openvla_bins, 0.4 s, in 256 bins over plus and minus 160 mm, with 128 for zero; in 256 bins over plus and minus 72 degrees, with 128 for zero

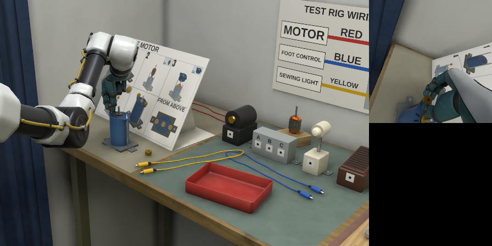R -224 -52 1441, -1 93 38, -40 -35 85, 12, tips 15 32 125, 25 59 126, 7 59 125, -10 41 56, -22 41 51. Base. Camera 1477, 2 -93 -38

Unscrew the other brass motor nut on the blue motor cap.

127 128 128 126 183 150 65 128 118 128 128 137 128 128 135 128 128 127 131 127 128 131 128 128 128
